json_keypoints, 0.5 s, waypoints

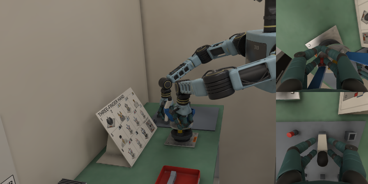R 487 -380 44, 1 2 -100, 94 -35 0, 28, tips 19 -22 131, 19 22 131, -19 22 131, -19 -22 131. L 433 -92 116, 4 -16 -99, 63 -77 15, 0, tips 19 3 130, 19 -7 131, -19 -11 131, -19 11 131. Base. Camera 585 1074 674, 5 -95 -29, -100 -2 -10
{"right": {"points": [486.1, -382.3, 164.4, 464.2, -371.7, 44.4, 509.5, -388.5, 44.4], "thumb": [18.6, -22.3, 130.7], "index": [18.6, 22.2, 130.8], "middle": [-18.6, 22.3, 131.2], "ring": [-18.6, -22.1, 130.7]}, "left": {"points": [428.3, -72.1, 234.3, 439.0, -99.4, 117.5, 426.5, -84.0, 114.5], "thumb": [18.6, 3.5, 130.0], "index": [18.6, -7.0, 130.6], "middle": [-18.6, -11.3, 130.8], "ring": [-18.6, 10.9, 130.7]}, "base": [0.0, 0.0, 0.000]}

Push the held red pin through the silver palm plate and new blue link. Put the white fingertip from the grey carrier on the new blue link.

{"right": {"points": [486.0, -382.5, 164.3, 472.7, -375.1, 44.4, 500.9, -385.6, 44.4], "thumb": [18.6, -12.3, 130.7], "index": [18.6, 12.2, 130.8], "middle": [-18.6, 17.3, 131.2], "ring": [-18.6, -12.1, 130.7]}, "left": {"points": [425.0, -75.1, 234.2, 435.8, -102.4, 117.5, 423.2, -86.9, 114.4], "thumb": [18.6, -1.0, 127.0], "index": [18.6, 3.9, 124.6], "middle": [-18.6, 1.7, 124.8], "ring": [-18.6, -1.6, 124.7]}, "base": [0.0, -0.1, 0.000]}
